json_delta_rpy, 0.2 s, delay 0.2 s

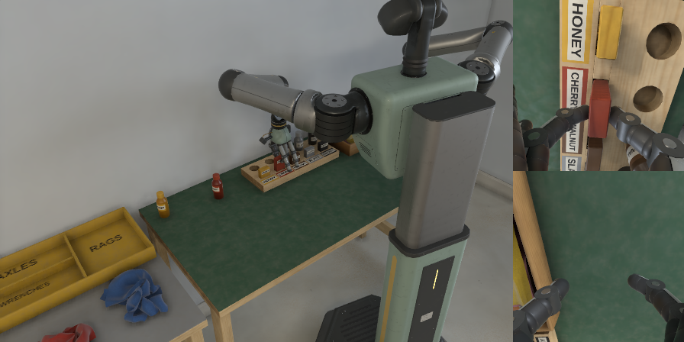R 446 -318 149, 0 0 -100, -97 -22 0, 61, tips 0 -40 145, 23 101 131, 0 39 147, -23 103 129. L 528 200 85, 0 1 -100, 97 25 1, 14, tips 0 17 144, 23 -89 140, 0 -15 146, -23 -79 145. Base. Camera -879 807 1083, 78 -28 -57, -37 -93 -6

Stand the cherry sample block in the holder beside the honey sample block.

{"left": {"position": {"x": 0.0, "y": -0.3, "z": -5.5}, "grip": 0.00}}
